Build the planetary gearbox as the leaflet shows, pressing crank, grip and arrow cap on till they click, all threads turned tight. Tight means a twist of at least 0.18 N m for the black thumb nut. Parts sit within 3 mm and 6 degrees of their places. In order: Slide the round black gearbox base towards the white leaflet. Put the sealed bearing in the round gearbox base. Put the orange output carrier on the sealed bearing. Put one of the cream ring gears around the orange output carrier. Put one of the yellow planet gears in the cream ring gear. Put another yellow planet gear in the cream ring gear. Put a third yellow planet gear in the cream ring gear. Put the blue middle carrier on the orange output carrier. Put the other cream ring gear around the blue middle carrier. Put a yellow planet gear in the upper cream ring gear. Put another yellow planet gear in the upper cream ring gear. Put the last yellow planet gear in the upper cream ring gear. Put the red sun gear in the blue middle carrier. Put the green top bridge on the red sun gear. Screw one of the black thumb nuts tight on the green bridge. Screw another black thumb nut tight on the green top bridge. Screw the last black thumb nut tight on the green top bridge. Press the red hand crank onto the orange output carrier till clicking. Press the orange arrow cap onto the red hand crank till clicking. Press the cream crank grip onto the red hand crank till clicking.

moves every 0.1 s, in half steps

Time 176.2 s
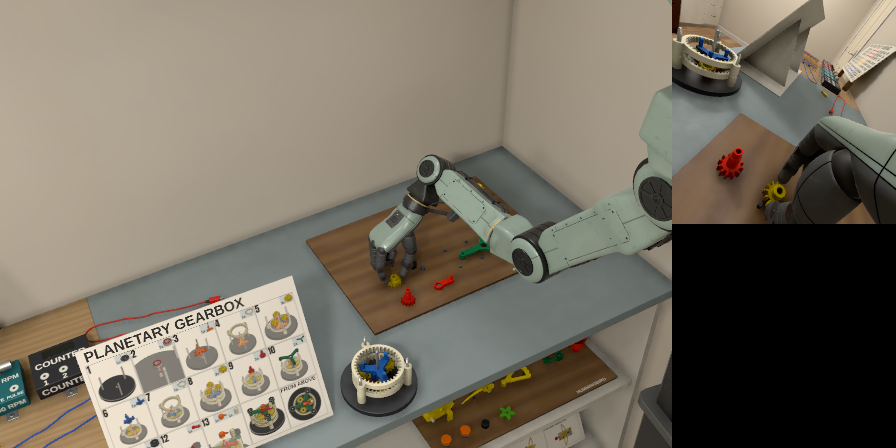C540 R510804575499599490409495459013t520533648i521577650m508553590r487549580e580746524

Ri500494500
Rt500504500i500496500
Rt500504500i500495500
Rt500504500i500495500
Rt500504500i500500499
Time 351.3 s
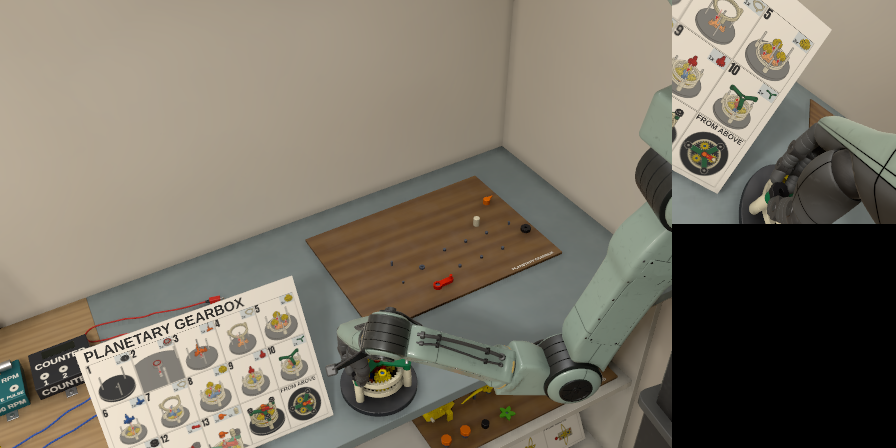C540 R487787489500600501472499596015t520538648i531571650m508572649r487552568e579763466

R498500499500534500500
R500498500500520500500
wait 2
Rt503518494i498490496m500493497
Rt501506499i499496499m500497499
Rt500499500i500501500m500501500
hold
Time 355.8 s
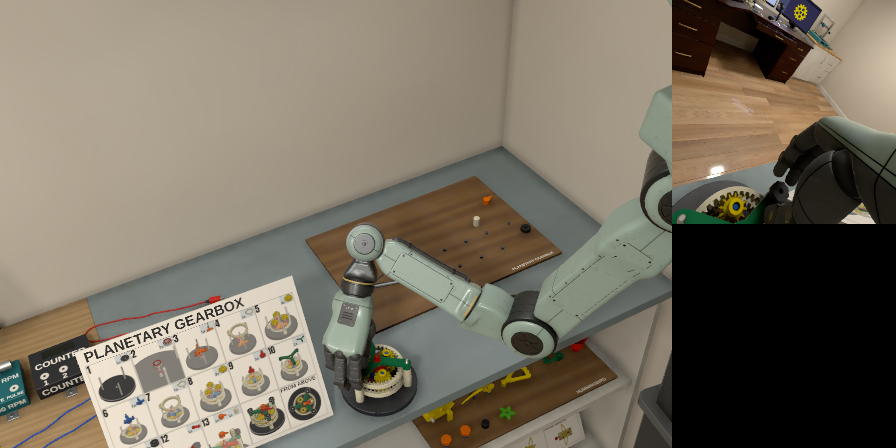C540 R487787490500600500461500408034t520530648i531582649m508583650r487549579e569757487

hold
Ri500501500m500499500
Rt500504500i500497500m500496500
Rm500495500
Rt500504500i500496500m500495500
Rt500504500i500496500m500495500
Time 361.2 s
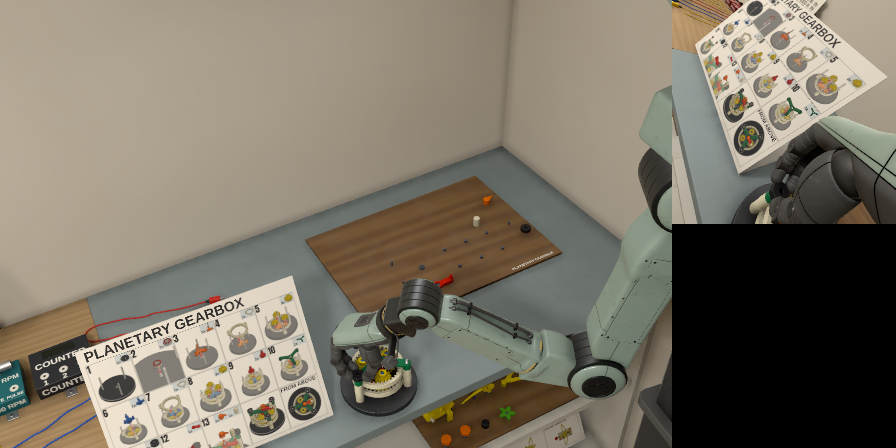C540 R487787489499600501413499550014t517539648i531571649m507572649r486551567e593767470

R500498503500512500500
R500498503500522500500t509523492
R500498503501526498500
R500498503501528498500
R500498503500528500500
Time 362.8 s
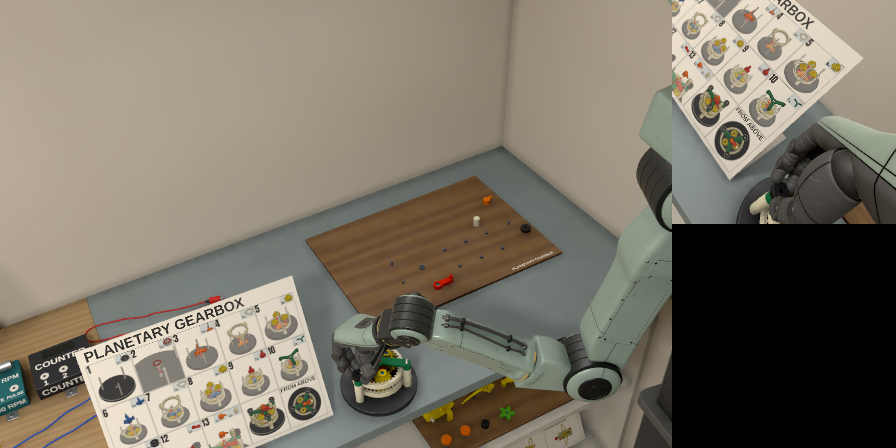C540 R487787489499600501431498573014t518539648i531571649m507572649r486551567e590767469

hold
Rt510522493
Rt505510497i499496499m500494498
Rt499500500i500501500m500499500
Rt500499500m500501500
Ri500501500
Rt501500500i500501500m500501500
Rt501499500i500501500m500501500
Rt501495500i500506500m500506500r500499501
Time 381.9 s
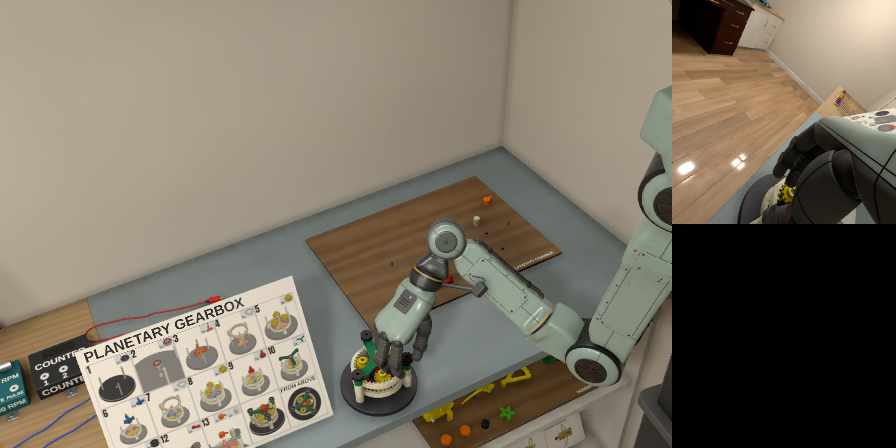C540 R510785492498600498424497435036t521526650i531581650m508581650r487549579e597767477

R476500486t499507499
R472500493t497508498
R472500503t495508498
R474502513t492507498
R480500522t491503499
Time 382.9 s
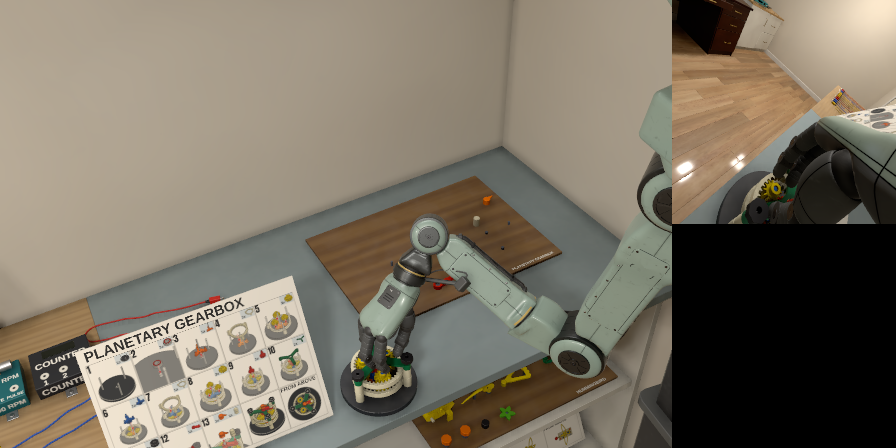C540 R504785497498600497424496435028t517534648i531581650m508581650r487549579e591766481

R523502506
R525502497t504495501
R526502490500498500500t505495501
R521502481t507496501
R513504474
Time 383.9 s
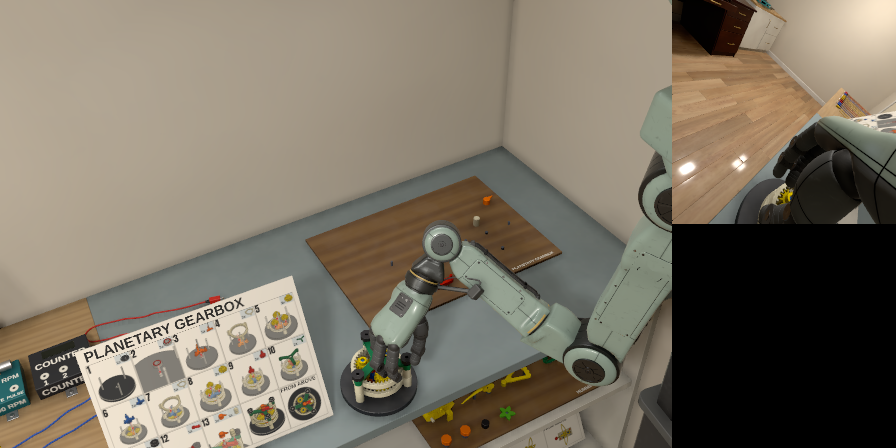C540 R508785490498600498425497434034t525528649i531581650m508581650r487549579e596767478

R472500500t496507499
R474500510t494505499
R479502519t492502499
R490502522t496499500
R500500523t498497501
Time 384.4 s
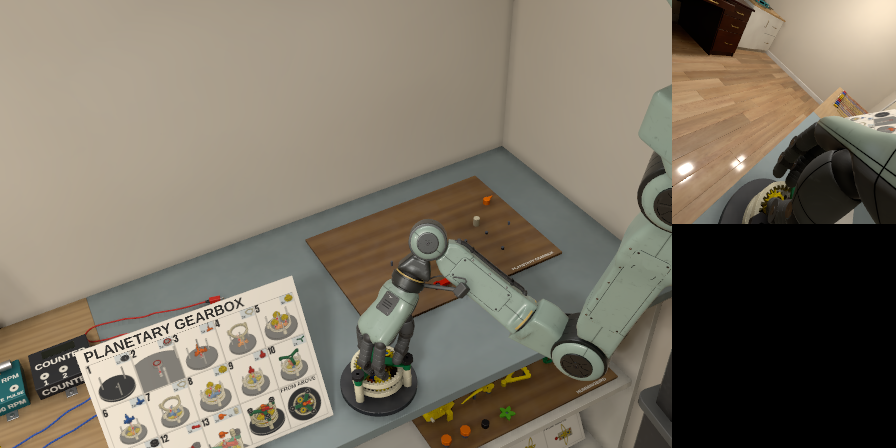C540 R503785493498600497425496434024t521538647i531581650m508581650r487549579e591766480

R507498523t497494501
R515498523t498491502
R523500516t499490502
R525502507501498498500
R525504497t502492501
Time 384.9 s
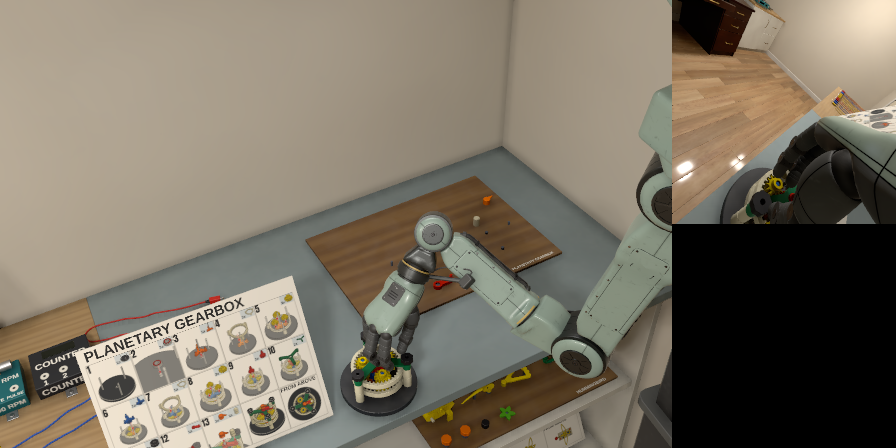C540 R506785498497600498425496434029t516533648i531581650m508581650r487549579e592766481

R524504489t503494501
R519502482t504496501
R513502477t505499501
R506502474t506501500
R496502473t506504500
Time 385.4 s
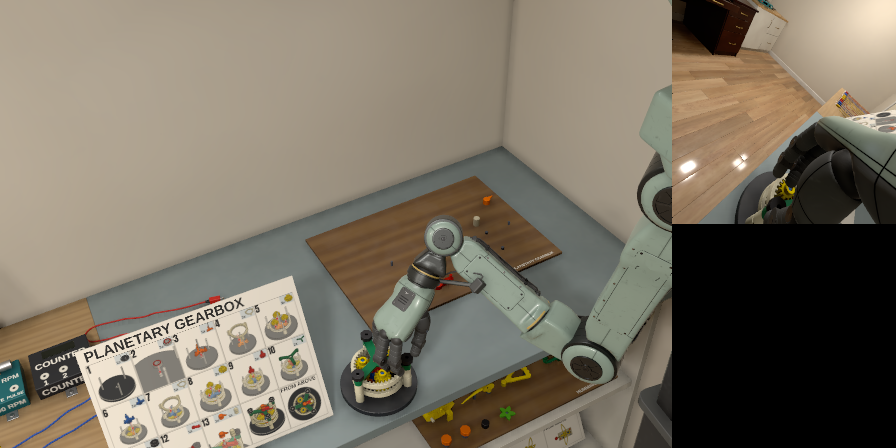C540 R510785494498600498425497433038t518524650i531581650m508581650r487549579e596767478

R486502476t504506499
R480502484t502508499
R476502491t499510499
R473502499t497510499
R474502510t494508499
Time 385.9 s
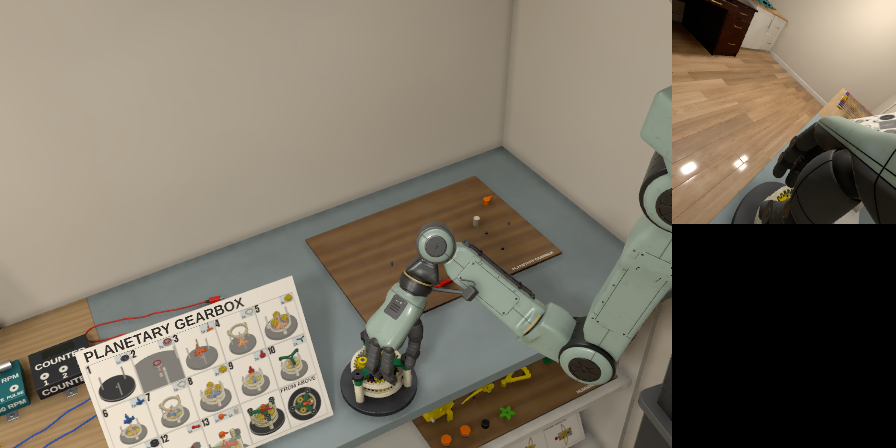C540 R506785490498600498425497434030t527532649i531581650m508581650r487549579e593767478

R479502519t492504499
R487500516499498502500t495500499
Rt497497500
Rt498495500
R501500498t500496501
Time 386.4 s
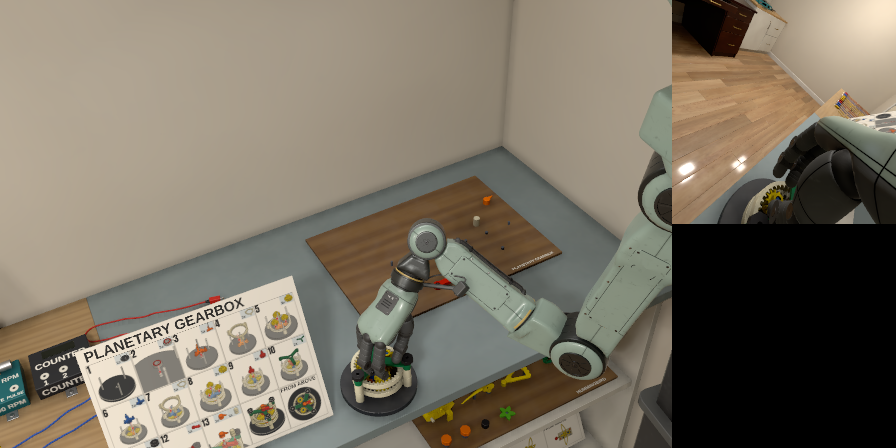C540 R503785492498600497426496433027t518535648i531581650m508581650r487549579e591766480

Rt500496501
Rt501495501
R502502504
R503502512t501494501
R505502519t501494501
R511502522t502493502
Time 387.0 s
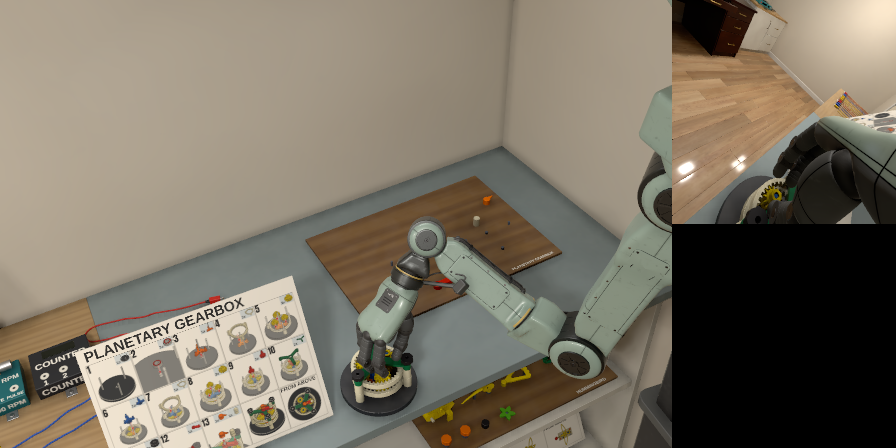C540 R503785494497600498426496433027t518535648i531581650m508581650r487549579e590766481

R518502519t502492502
R524502512
R529502503t503492501
R528502494t504494501
R522504485
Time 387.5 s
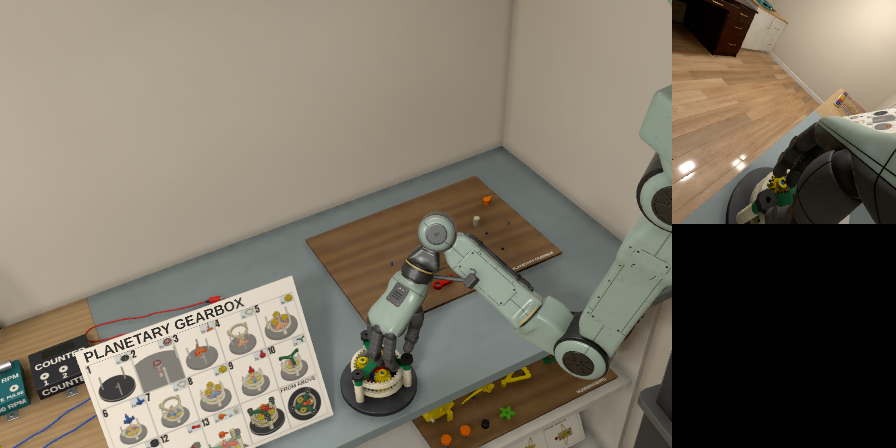C540 R508785497497600498426496433036t518526649i531581650m508581650r487549579e594767481

R515502478t504500500
R506500477t502503500
R498500478t502505499
R489502478t501506499
R484502482t499507499
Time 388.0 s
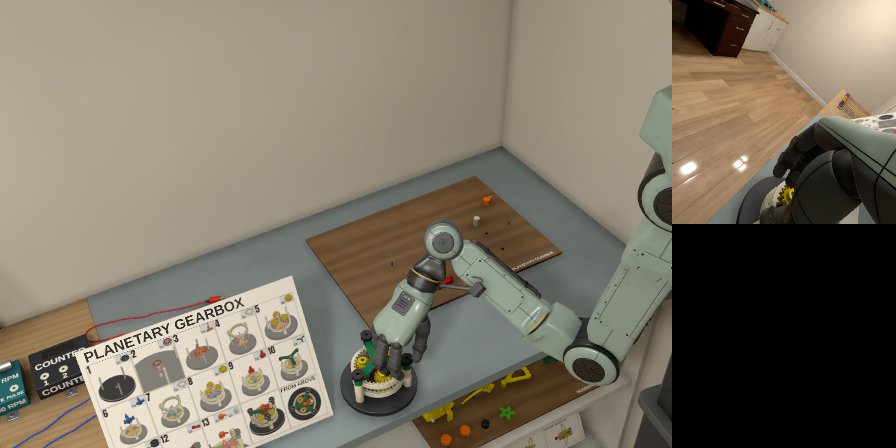C540 R510785491498600498426497433037t523525650i531581650m508581650r487549579e596767478

R478500490t498509499
R474500497t497509499
R472500506t495507499
R476500517t493504499
R484502523t495500500
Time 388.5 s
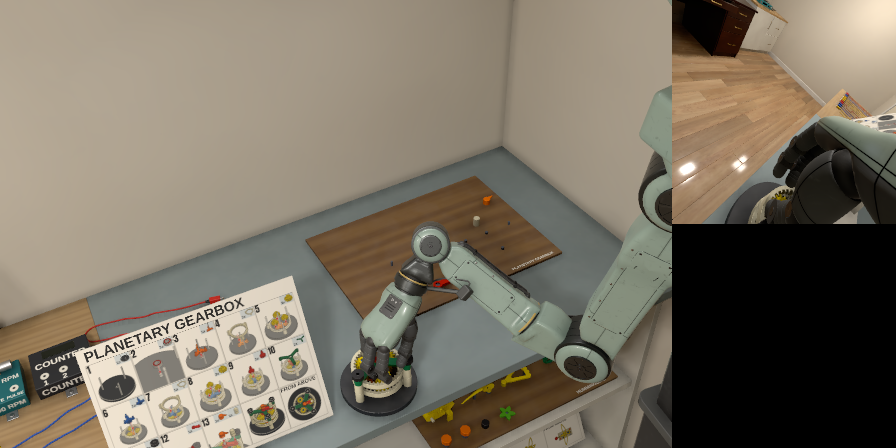C540 R504785491498600498426497433027t520535648i531581650m508581650r487549579e592766479

R494500523t499497500
R502500522t499494501
R510500523t499492501
R518502519t500493501
R524502512t501492501
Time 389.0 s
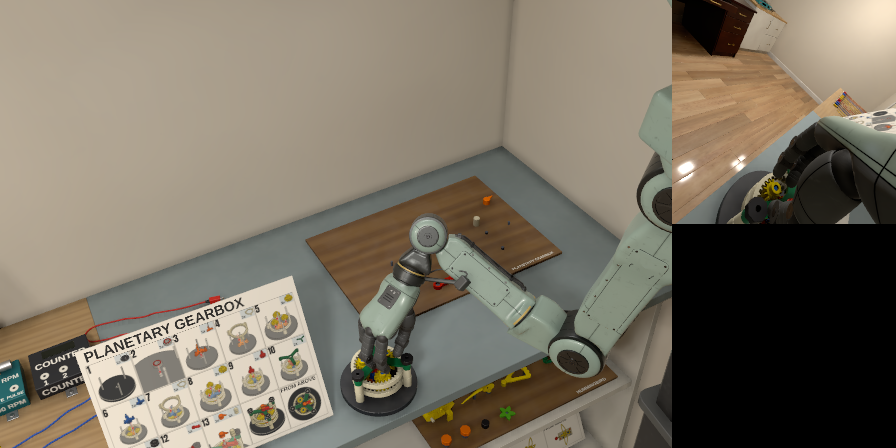C540 R504785497497600497426496433027t517535648i531581650m508581650r487549579e591766482

R527502501
R526502493t503493501
R524502486t505495501
R516504480t506498501
R507504475
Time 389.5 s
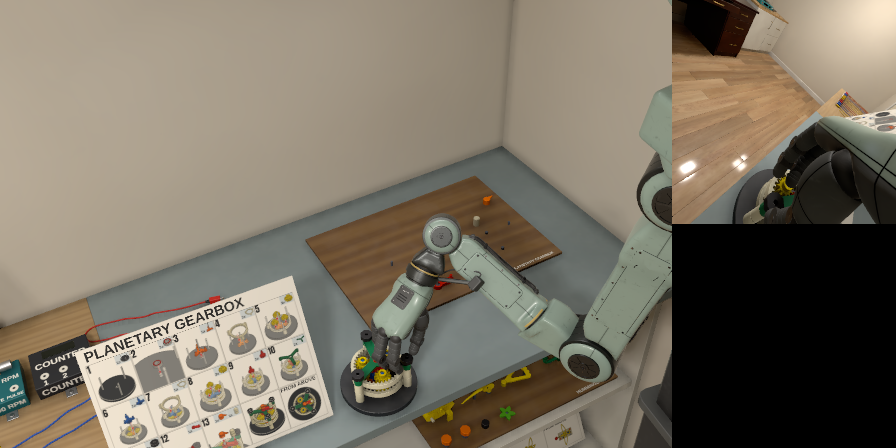C540 R510785495497600498426497433037t519525649i531581650m508581650r487549579e595767479

R497502475t503504500
R490500477t502506500
R484500482t501508499
R479500488t499509499
R474500497t497509499
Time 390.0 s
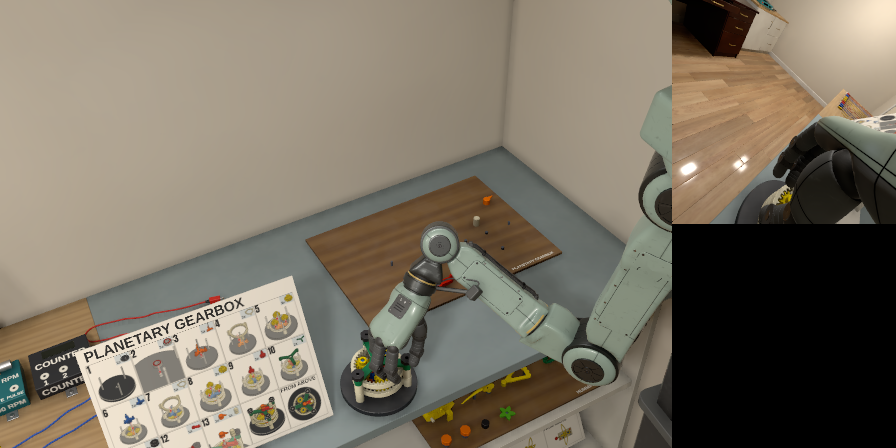C540 R508785490498600498426497433034t525528649i531581650m508581650r487549579e595767478

R472502506t495508499
R475502516t493505499
R482500522t493501499
R494500523t498497500
R504498524t500495501
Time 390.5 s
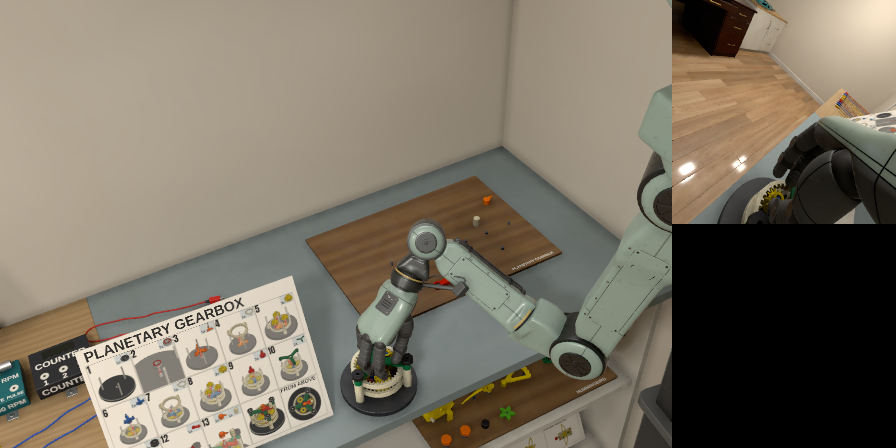C540 R502785494498600497426497433026t518536648i531581650m508581650r487549579e591766481

R511498522t501495501
R517502517t501494501
R522504510t501493501
R525502504t502492501
Rt504492502
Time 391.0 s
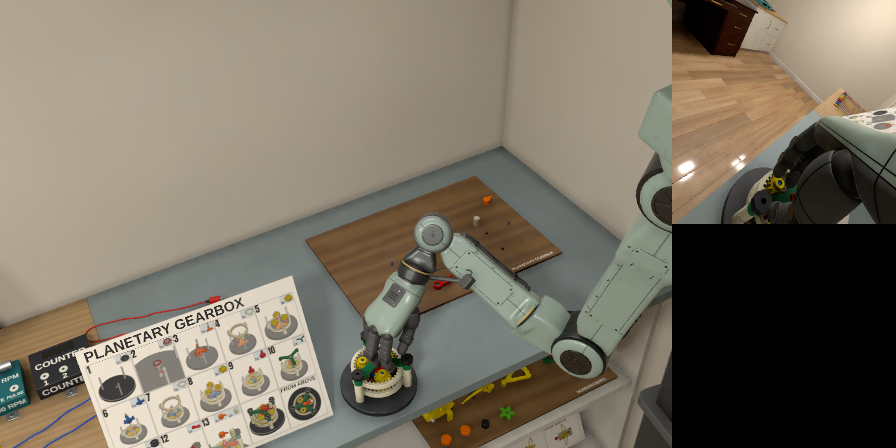C540 R506785498497600498426496433029t517533648i531581650m508581650r487549579e592766481

R507502498
Rt504496501
R501504498t504497501
Rt504498500
R505504497t504499500
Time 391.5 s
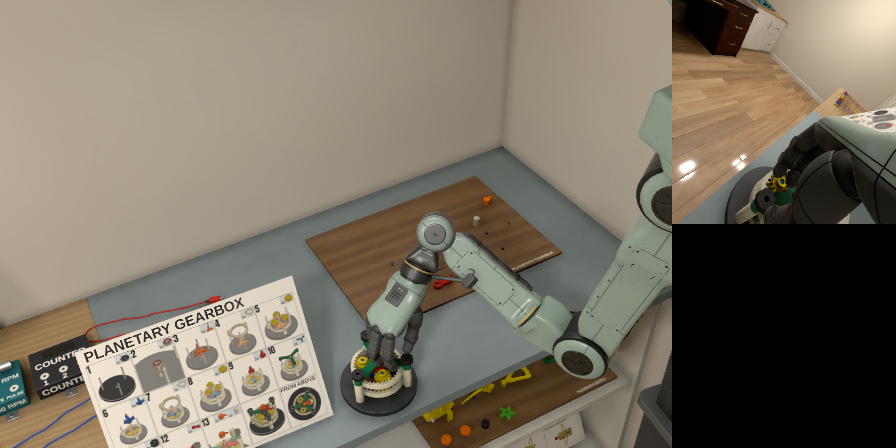C540 R507785498497600498426497433034t519528649i531581650m508581650r487549579e593766481

R512502492t504500500
R517502485t504501500
R516502480t504502500
R510502475t504504500
R500502474t503505500
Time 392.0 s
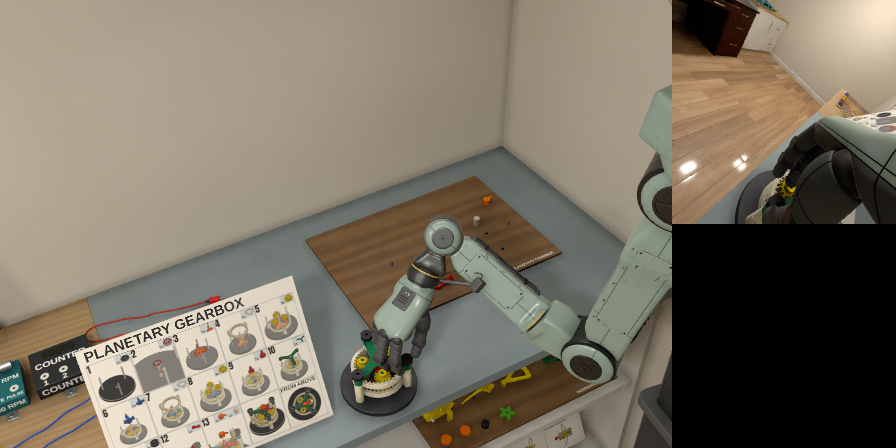C540 R511785494497600498426497433035t521527649i531581650m508581650r487549579e596767479

R492502475t502506500
R483502479t500507499
R480502487t499507499
R477502494t497507499
R475502503t496505499
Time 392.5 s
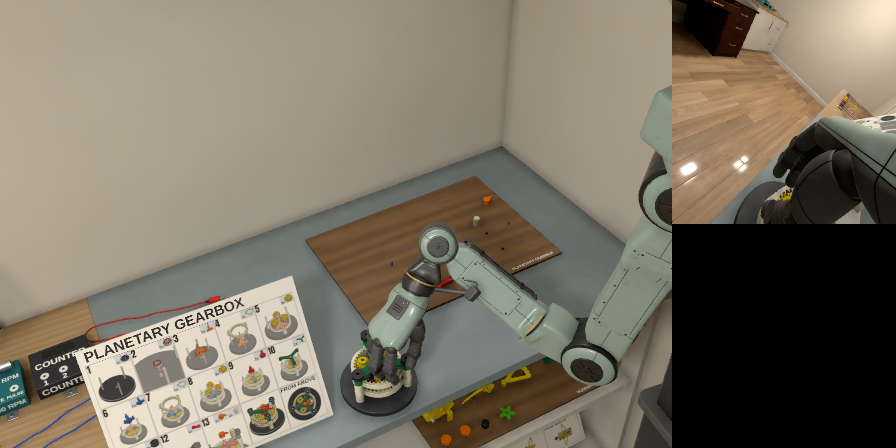C540 R507785489498600498426497433029t525533649i531581650m508581650r487549579e595767478

R476500511t494502499
R481500518t494499500
R489500520t498497500
R497500520t499496501
R505500522t499494501
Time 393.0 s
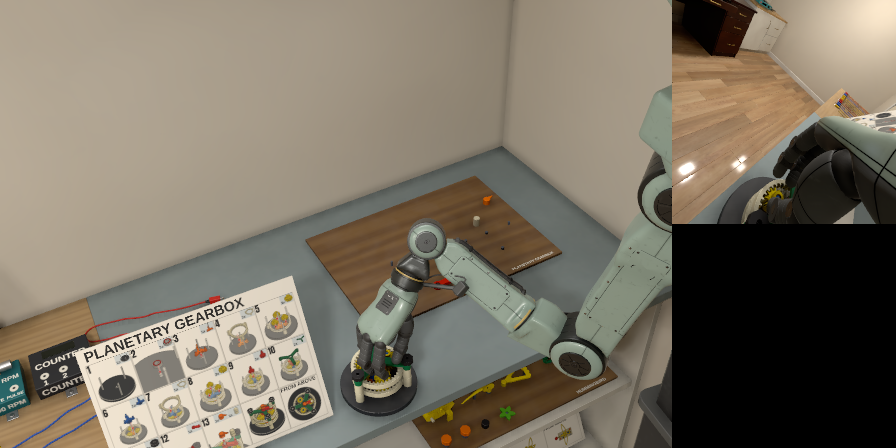C540 R503785494498600497426496433024t520538648i531581650m508581650r487549579e590766481

R512502523t498492501
R519502518t499490502
R524502509t500490502
R526502500
R524502496t503492501
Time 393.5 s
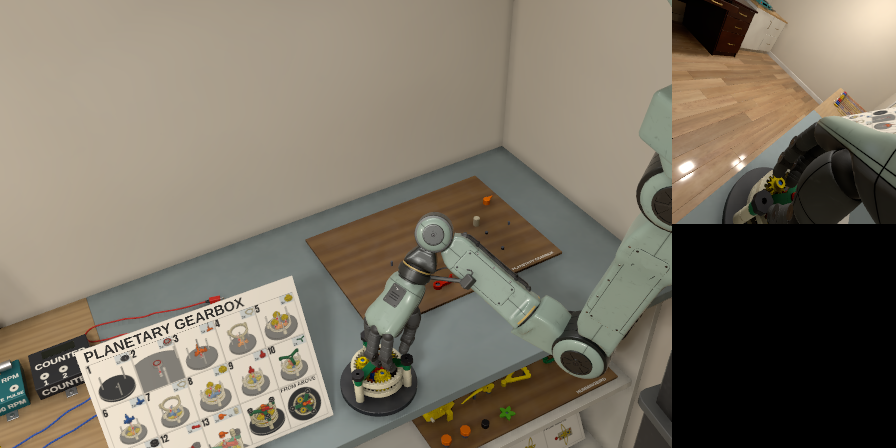C540 R507785497497600498426496433033t516529649i531581650m508581650r487549579e593766481

R514502496t504497500
Rt504500500
Rt503502500
Rt502503500
R503502500i500501500m500501500
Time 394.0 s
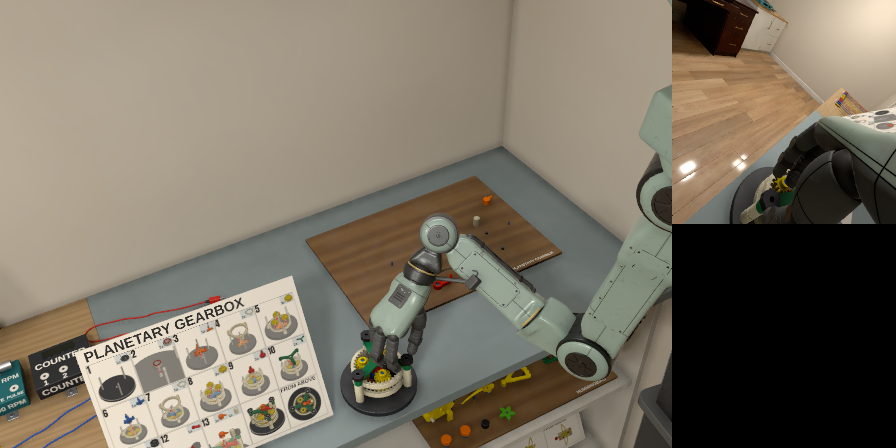C540 R509786497497600498426496433036t520526649i531581650m508581650r487549579e594767480

R513508503502500497500
R519510508504498495500t501503499
R512506507502490497500t499502499
R503502502500484500500
R500500500500488500500
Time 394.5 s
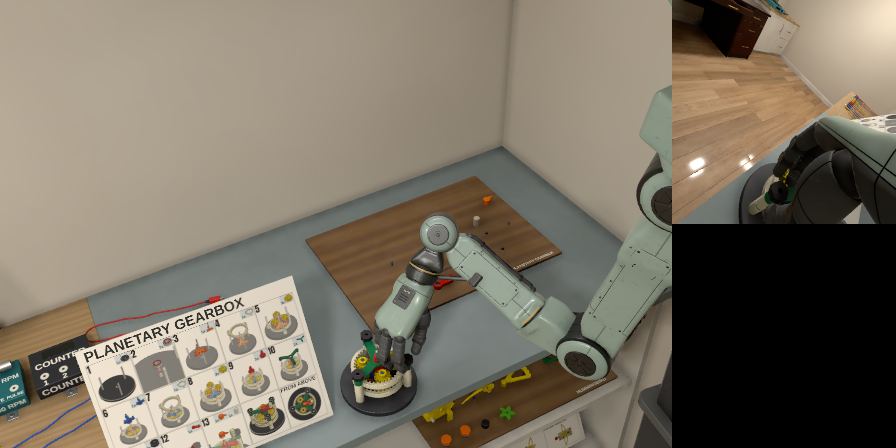C540 R512787498499600499431499427033t520530648i531582650m508582650r487549579e594767481

hold
hold
R500498500i500499500
Rt499503500i500495500m500496500
Rt499504500i500495500m500495500
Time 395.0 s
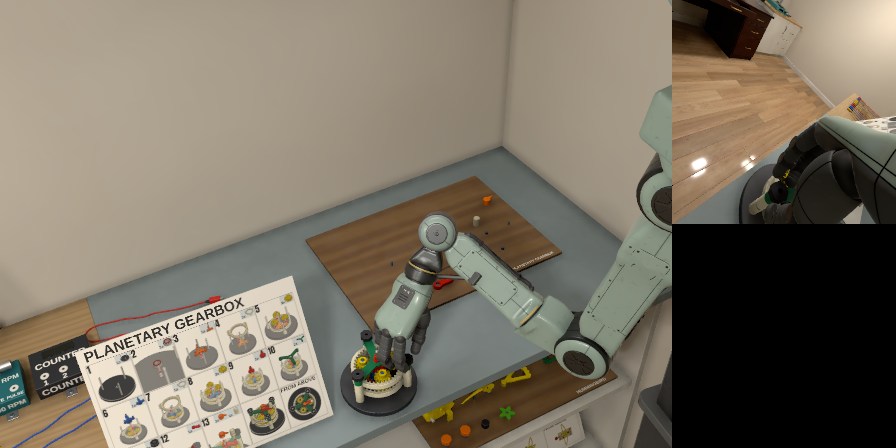C540 R512787498500600499432499427029t519531648i531579650m508580650r487549579e593766481

Rt500504500i500494500m500495500
Rt500504500i500494500m500495500
Rt500503500i500494500m500495500
Rt500503500i499499500m500495500
Rt500504500m501500500
Rt500501500i499497499m500499499
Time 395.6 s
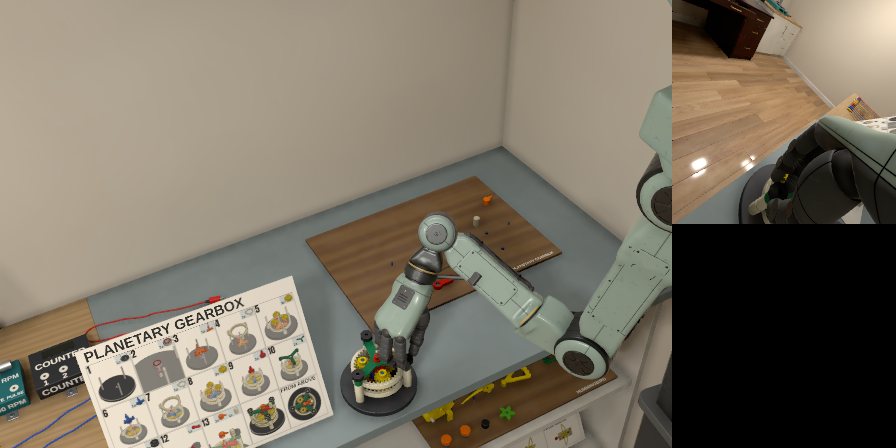C540 R512787498500600499432499427019t519536649i531574650m508574650r487549579e593766481

Rt501510497i499491497m500494497r500500498
Rt502518494i498487496m499489496r500500496
Rt502523492i498485495m499487495
R500500500m499489495r500500497
Rt502523492m500489495r500500497
Rr500500497
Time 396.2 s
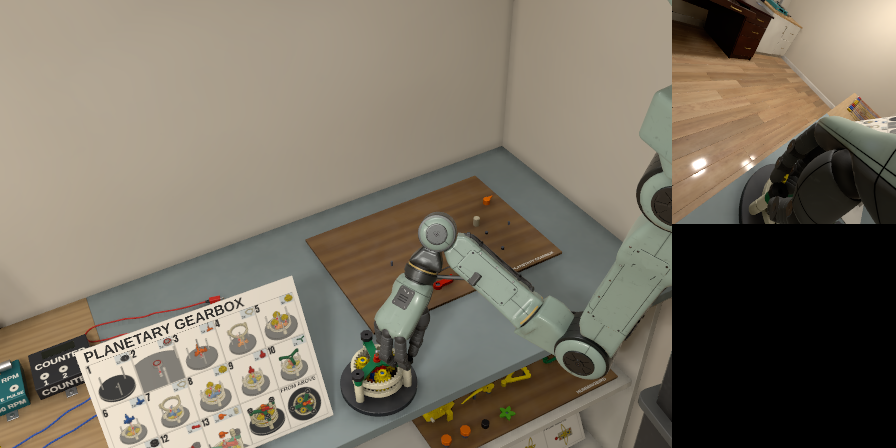C540 R512787498500600499432499427014t520538648i531571650m507571649r487549574e593766481

Rr500501497
Rr500501497
hold
R500500500500512500500r500501497
R503500500500528500500
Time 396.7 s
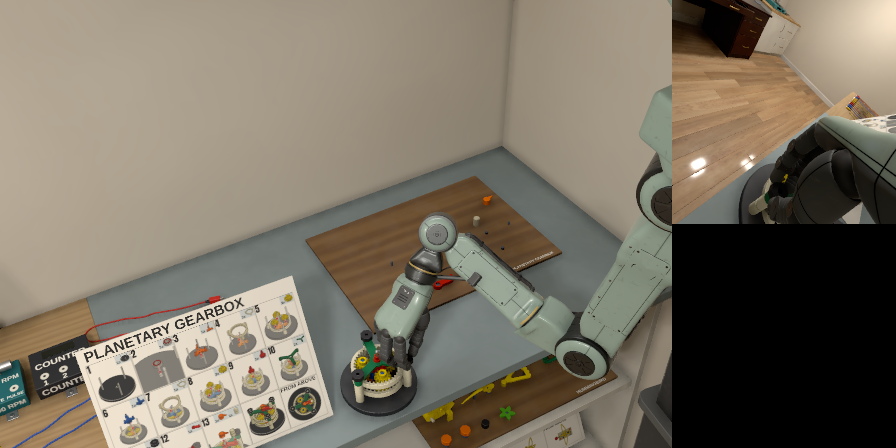C540 R512787498500600499429499429014t519538648i532571650m508571649r487550570e594767480

R503498500502534501500
R500500500502536501500r500501499
R500500500500536500500
R502498501500536500500
R500500500500536500500
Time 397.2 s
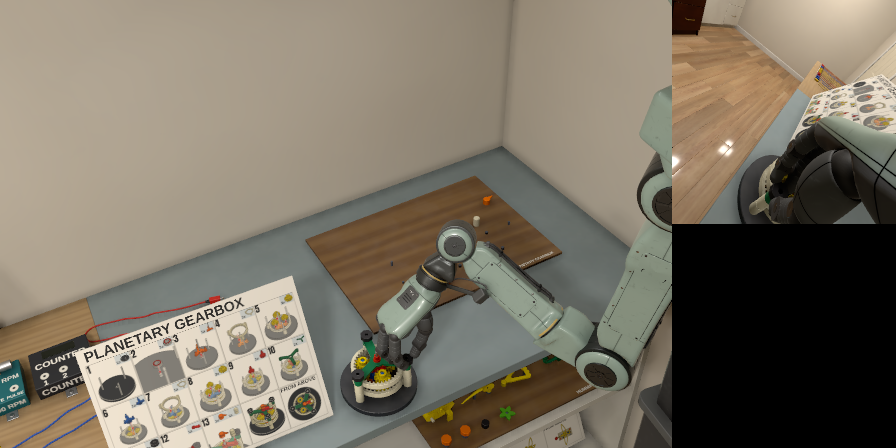C540 R512787498499600499410499457014t518538648i532571650m508572650r487551568e602768475

R500500500502536501500t505523492
R502498501502536501500
R502500501500536500500
R500500500500536500500
R500498500500536500500
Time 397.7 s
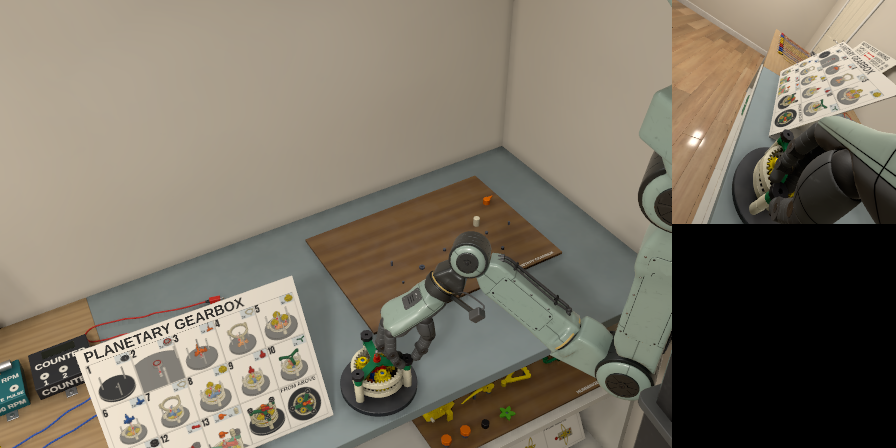C540 R512787498499600500400499490014t518538648i532571650m508572650r487551568e609769470

R500500500500538500500t507523492
R500500500502538501500
R502500501502536501500
R502500501500536500500
R500500500500536500500
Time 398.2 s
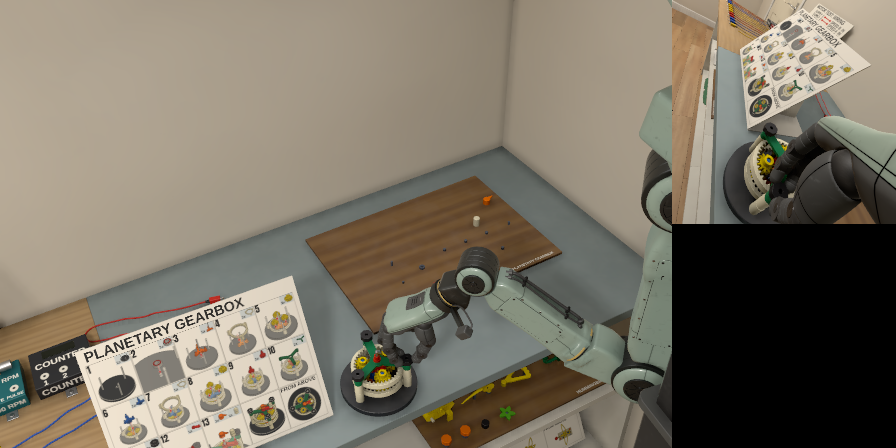C540 R512787498499600500403499525014t517538648i532571650m508572650r487551568e615769467

R500500500500536500500
R502500501500536500500
R502500501501536498500t509523492m499487494
R502498501501526498500
R502498501500512500500
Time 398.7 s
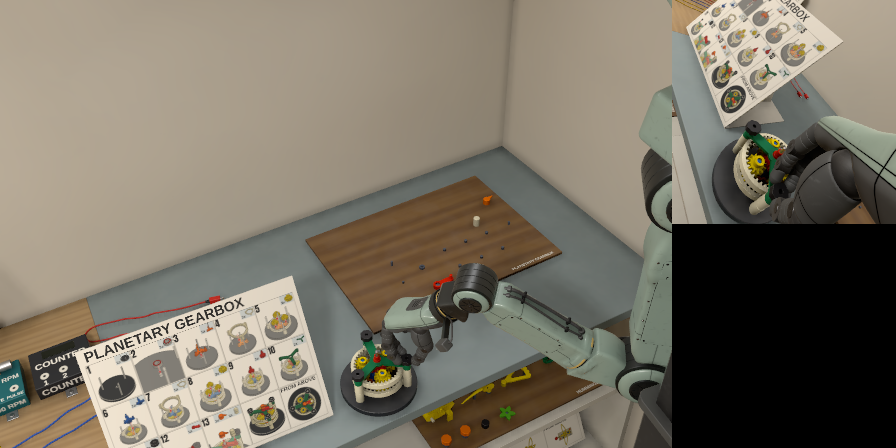C540 R512787498499600501415499553014t516539648i532570650m508573650r487551568e615769468

Rt511523492
hold
hold
R502500501500512500500
R502500501500526500500
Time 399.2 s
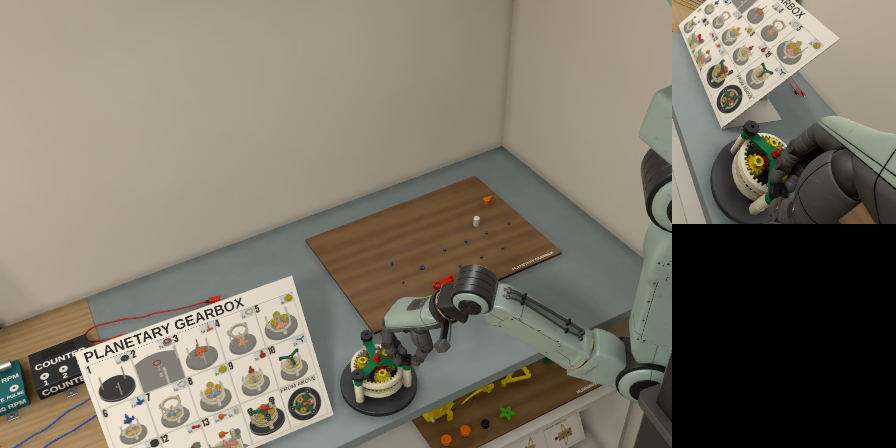C540 R512787498499600501418499557014t517538648i532571650m508573650r487551568e615769468

R502500501500532500500t512524492
R502500501500534500500
R502498501500536500500
R500498500500536497500
R500500500500536497500
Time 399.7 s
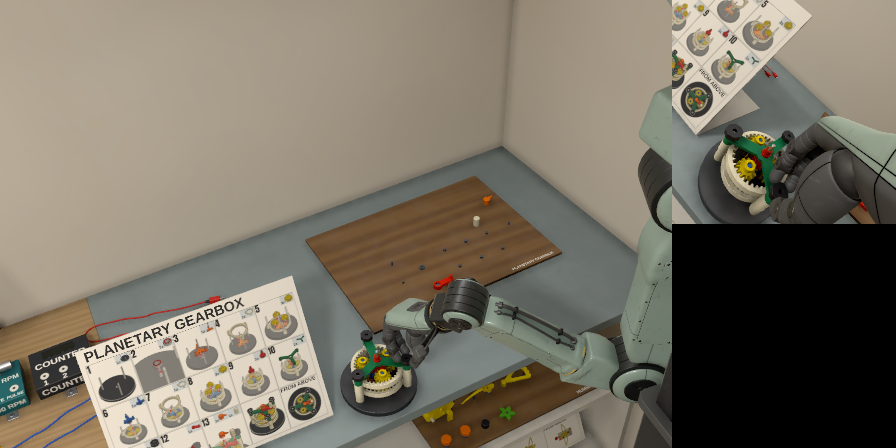C540 R512787498499600501440499580014t516538648i532571650m508573650r487551568e610769469

R502500501500536500500t514524492i496487496
R502500501500534500500
R500500500500534500500t516524491i496487495
R497500498500536500500i496484494m499489495
R494500498498534499500m499492497
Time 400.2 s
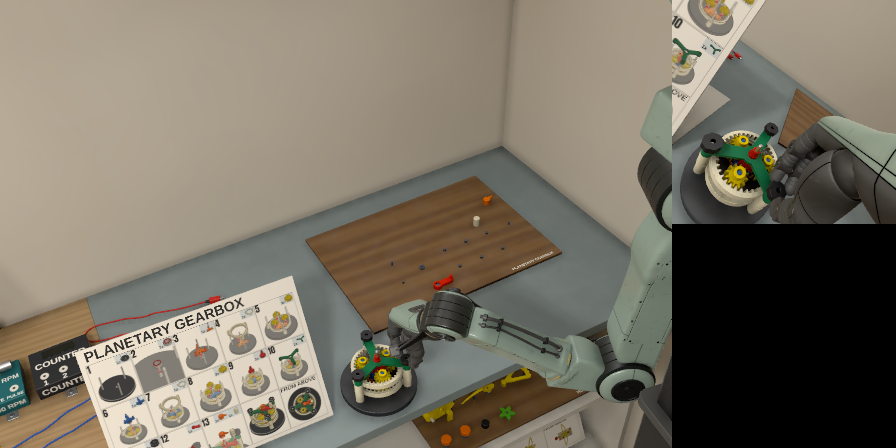C540 R512787498499600501469499595013t516539648i532573651m508568648r487551568e603769469

R494500498498524499500
Rt516525491m500493497
R497500500t510524492
Rt506523492m500491496
Rt505521493i497486495m500492496
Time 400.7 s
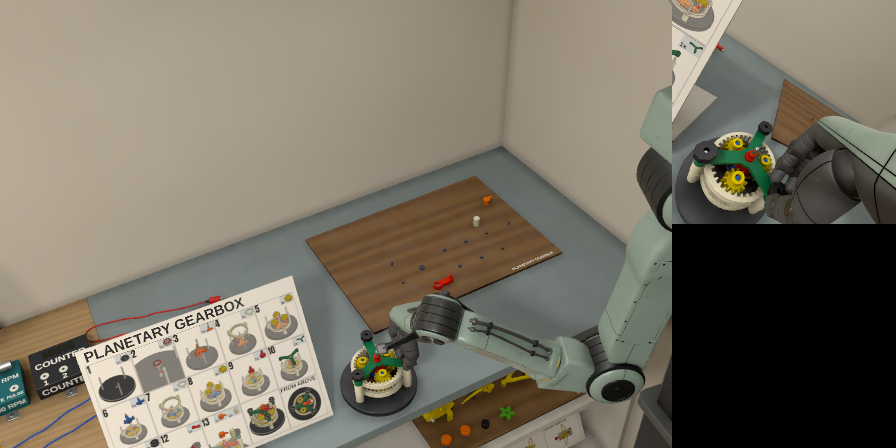C540 R512787498500600501478499598013t524539648i531572651m507570649r487551568e600768468

Rt502509497i499493498m500496498
Rt501500500i500501500m501500500
Rt501499500m500501500
Ri499501500
Rt501500500i500501500m500501500
Rt501499500i500502500m500502500
Rt500495500i500506499m500508500r500499502
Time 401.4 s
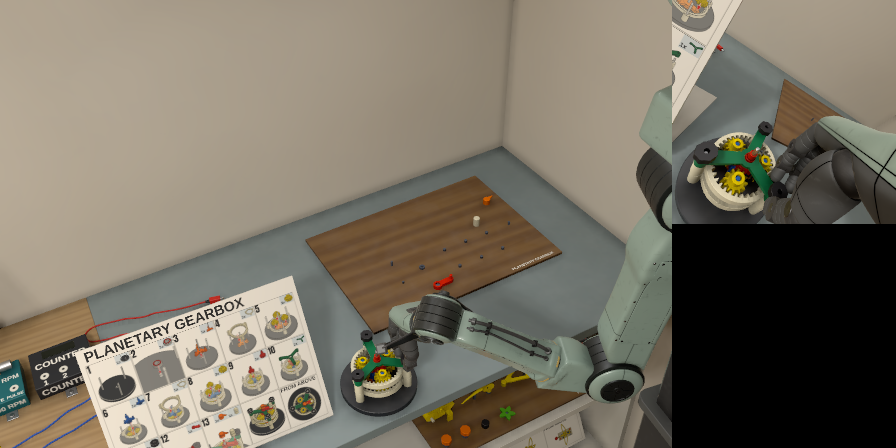C540 R512787498500600501479499598020t524535648i532575651m507573649r487551568e600768468

Rt498491500i499509499m501512500r500498506
Rt496493500i499507499r500499506
Rt497498500i500503500m501503500r500499507
Rt498502500r500499506
Ri500499500
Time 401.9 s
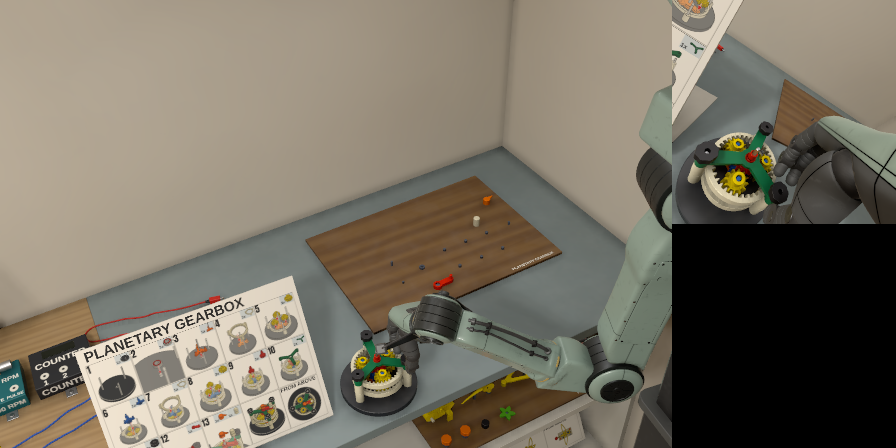C540 R512787498500600501479499598034t520530648i531583650m508582649r487549578e600768468

Rm500500501
Rm500500501r500500501
hold
R500500500500490500500
R500500500500476500500
R500500500500464500500
